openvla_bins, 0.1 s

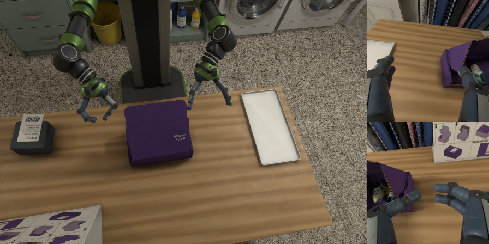R -292 -1 911, 10 97 20, -99 13 -12, 22, tips 0 -20 129, 12 19 130, -12 19 130. L 96 -67 955, 10 97 21, -98 13 -12, 126, tips 0 75 145, 12 -74 146, -12 -74 146. Base. Camera 1010, 6 -42 -91

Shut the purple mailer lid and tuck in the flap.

132 123 122 126 115 126 33 128 131 128 128 124 128 128 124 128 135 141 120 141 128 131 255 128 128 128 128 128 128 128 128 128 128 128 128
